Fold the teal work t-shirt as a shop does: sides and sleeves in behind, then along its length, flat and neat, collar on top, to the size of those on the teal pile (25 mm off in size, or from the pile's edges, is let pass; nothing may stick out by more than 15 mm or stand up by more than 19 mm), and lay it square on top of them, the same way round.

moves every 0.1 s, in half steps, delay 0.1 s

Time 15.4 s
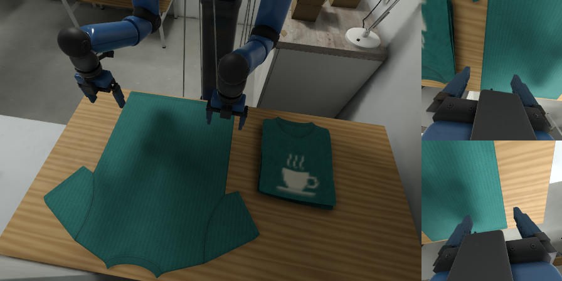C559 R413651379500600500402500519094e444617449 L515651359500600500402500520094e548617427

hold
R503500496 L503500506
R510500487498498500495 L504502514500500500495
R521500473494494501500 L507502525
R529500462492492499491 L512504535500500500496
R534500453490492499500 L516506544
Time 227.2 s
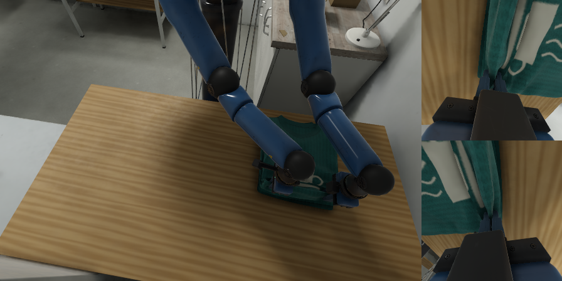C559 R558682317502599512481512402015e511621375 L603682308502599512519488597021e587625380

R499502494496500501509 L499500494498500500509
R499500490 L499498492
R499500490498500502509 L499500490496500501509
R497498490498500502500 L499500490
R499500492498500500508 L497502490498500500508
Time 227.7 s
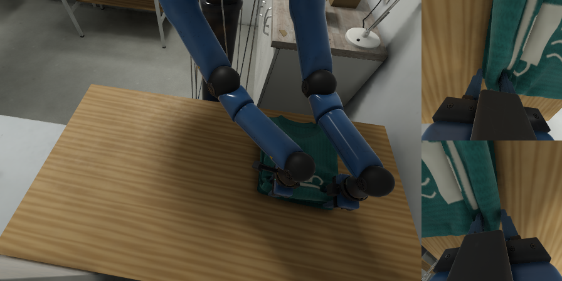C559 R558683314501600510481510402040e512620375 L603683306502600509519491598040e587624379

R499500490 L497500490498500500500
R497500490496500501500 L499500490496500501500
R499500492 L499498492
R499500496498500500500 L499500494498500500500
hold
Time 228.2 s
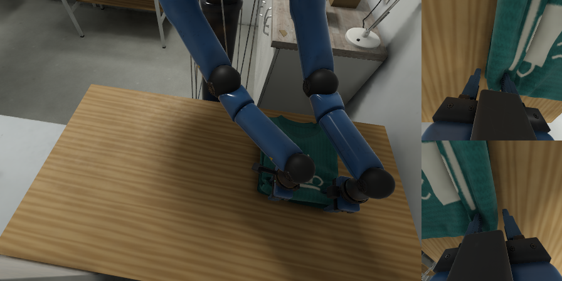C559 R557683312501600507481507402048e512618374 L602683303501600507519492598048e587622378

hold
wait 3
R500498500 L500496500
R500494500 L500492500
R500490500 L500490500
R500486500 L498488502
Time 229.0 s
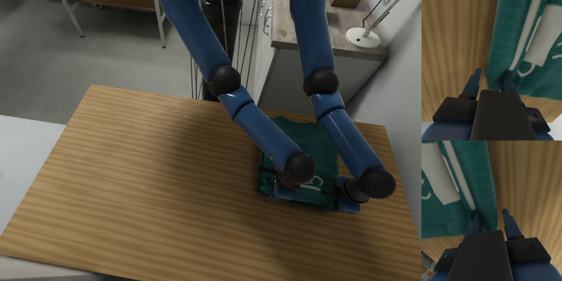C559 R557682312501600507481507402048e512618374 L602682303501600507519493598048e587622377

R500484502 L498484502
R500484502 L500484502
R500484502 L500484500
R500484502 L500484500
R500488500 L500488500
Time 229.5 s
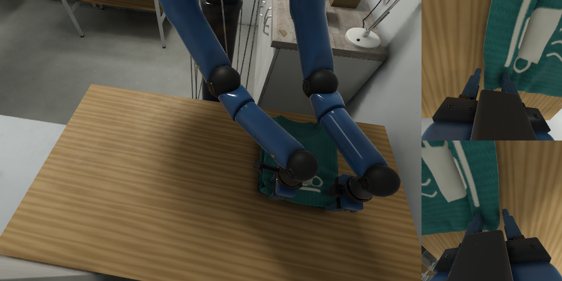C559 R557678312501600507481507402048e512619374 L602678303501600507519493598048e587622378

R500492500 L500492502
L500494502
hold
hold
hold
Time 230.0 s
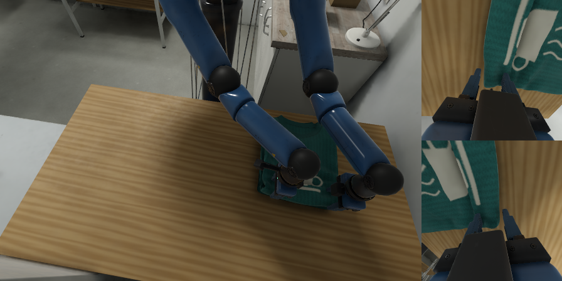C559 R557676312501600507481507402048e512619374 L602676303501600507519493598048e587622378

R500496500 L500496500
R500488500e500494502 L500488500e500490500
R500476500e498480502 L500476500e500478500
R498464502e500468502 L500464500e500466500
R498454502e500462502 L498456502e500462500
R500450500e500460500 L498450502e500460500
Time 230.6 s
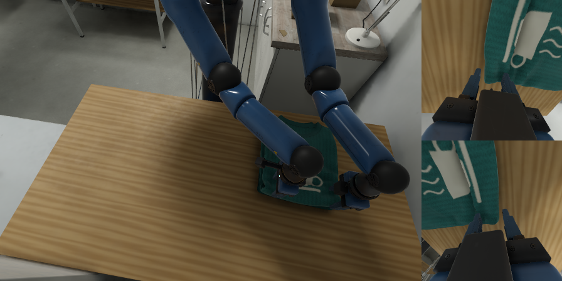C559 R557671312501600507481507402048e512615374 L602671303501600507519493598048e587618378

R500458500e500462500 L500458500e500462500
R500462500e500464500 L500462500e500462500
R500464500e500464502 L500466500e500464502
R500464500e500464502 L500464500e500464502
R500462502e500464502 L500462502e500464500
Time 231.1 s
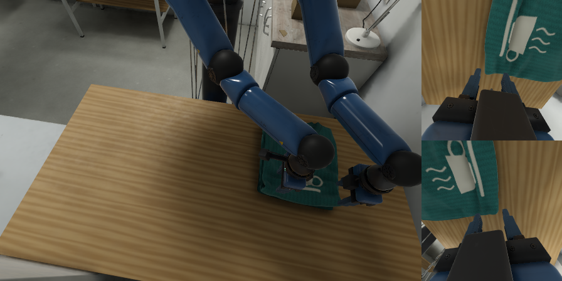C559 R557660312501600507481507402048e512604374 L602660303501600507519493598048e587608377

R500462502e500464502 L500462502e500462502
R500462502e500462502 L500460500e500462500
R498464500e500464500 L500462500e500462500
R500466500e500464500 L500466500e500464500
R500464500e500464500 L500464500e500464502
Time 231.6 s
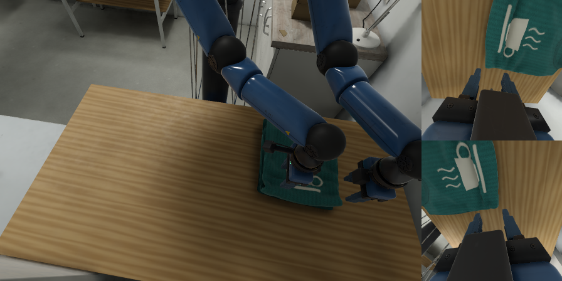C559 R557649312501600507481507402048e512594374 L602649303501600507519493598048e587597377

R500462500e500464502 L500462502e500464502
R500462500e500464500 L498462502e500464502
R500464502e500464500 L498464502e500464500
R500462502e500464502 L500464500e500462500
R500464500e500464502 L500466500e500462500
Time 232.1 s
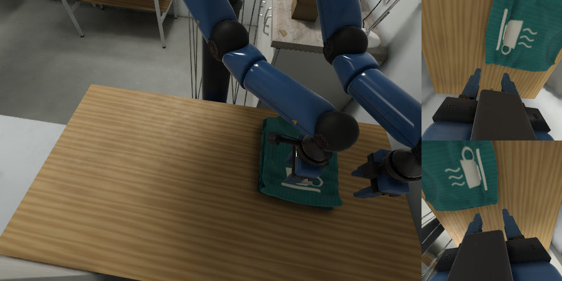C559 R557640312501600507481507402048e512584374 L602639303501600507519493598048e587587378

R498474500e500464500 L500472500e500464502
R498486500e498474500 L500484500e500476502
hold
hold
hold
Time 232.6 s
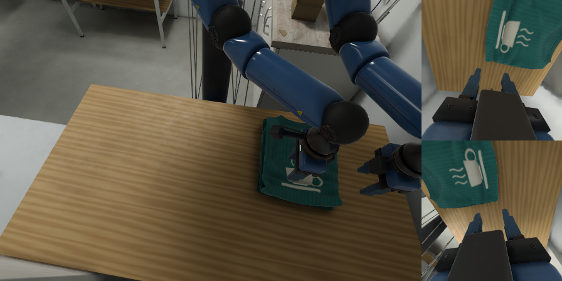C559 R557634312501600507481507402048e512577374 L602634303501600507519493598048e587580378

hold
hold
R501500506498504500500 L501500506500496500500
R501504510498508500500 L501504510498492500500
R502508516498514500500 L504508514498488500500
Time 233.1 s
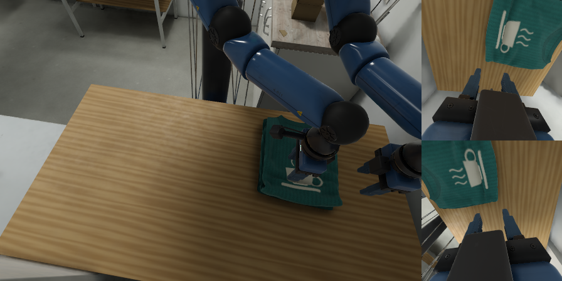C559 R557634312501600507480507402048e511578374 L602634304501600507518493598048e587581378

R503510520498518498500 L506512519498482502500
R501516526498522498500 L509516525498478502500
R502518528498526500500 L510518529498474500500
R502518532496528501500 L510518531498472500500
R501520536496530499500 L512520533496470502500
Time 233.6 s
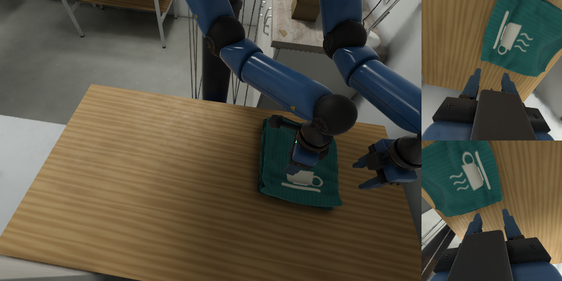C559 R558638318502600504462505407048e510587380 L604638309499600505500495600048e588589384

R501522538498530498500 L512520533496470502500
R503522536498528498500 L510522535498470502500
R503522536496528501500 L510522535498470502500
R503522536496530501503 L512524535496470502500
R503522538498530498500 L512524535496470502500
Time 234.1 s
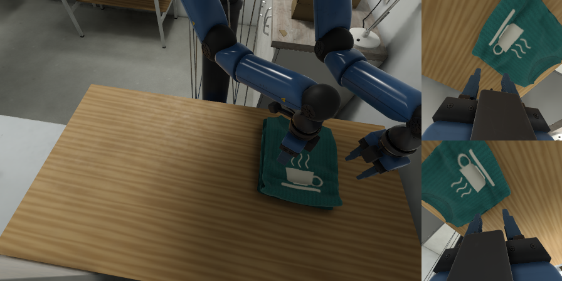C559 R558644328504600499438502421048e507598390 L607644318496600502471497596048e589599394

R503524538498530498500 L513524537498470502500
R501524540496530501500 L515522536498470500500
R501524540496530501500 L515524536498470500503
R503524542498530498500 L513524537498472502500
R501526542500530498500 L513524539498472502500
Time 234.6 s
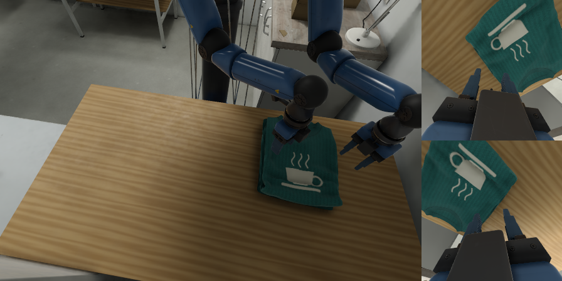C559 R559650338504600495418500443051e504606399 L611651328495600497445500584048e590608404

R501526542502528498500 L513526541502470502500
R503526542501528496500 L513526541504470503500
R504526544503530494500 L515526540504472503500
R504526546505530495500 L513528543506472503500
R502528548505528495500 L514526545506470503500
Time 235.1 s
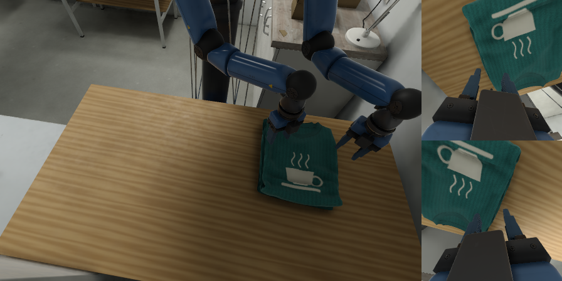C559 R560658350505600495405503468051e500612408 L615658339493600497424497565048e590614414

R504528548503528496500 L516526544506470503500
R504528548503530496500 L516528546506470503500
R504528548503530494500 L516528544504470503500
R502528548503528494500 L514528545504472501500
R502528546503526496500 L513526543506474501500
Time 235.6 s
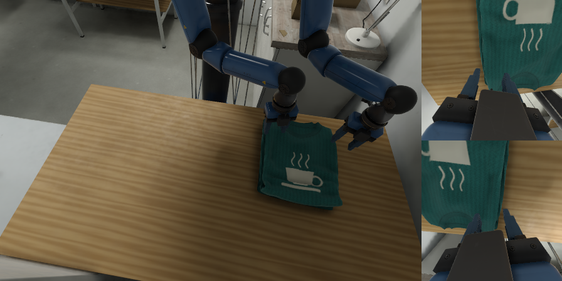C559 R561666363509600496400509496051e495617416 L619666351490600500409491540051e589617422

R503524542503522496500 L512522535504478501500
R502520534503518496500 L510520529504480501500
R503514524504514498500 L509514523502486502500
R502510516502510500500 L506510515502490502500
R501504508500506500500 L503506508
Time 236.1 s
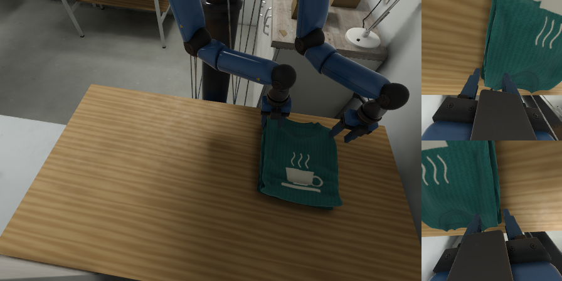C559 R561672374512599497402512516051e490620422 L622672360488599502403488521051e589620428

hold
R498500500
L498498500
hold
hold
